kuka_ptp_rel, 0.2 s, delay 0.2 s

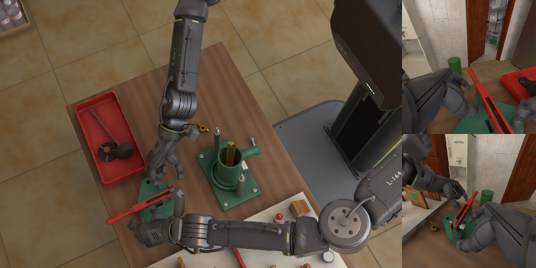R joints 86 28 -109 84 54 -22 94, 620 2 69, -3 61 -79, 100 4 -1, 27, tips 13 12 104, 12 67 105, 5 37 62, -8 34 56, -18 33 50. L joints 78 22 -97 54 97 -23 42, 713 55 64, 2 -62 -79, -100 -3 0, 24, tips 13 -14 105, 13 -65 105, 5 -37 62, -8 -34 55, -18 -32 50. Torso joints 644. Base. Camera 664 347 1148, -14 -36 -92, -90 43 -3

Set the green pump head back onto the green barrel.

R: GRIP(27.2)
L: PTP_REL {A1 0.04, A2 0.09, A3 0.01, A4 0.09, A5 0.00, A6 -0.04, A7 0.01}
L: GRIP(23.9)
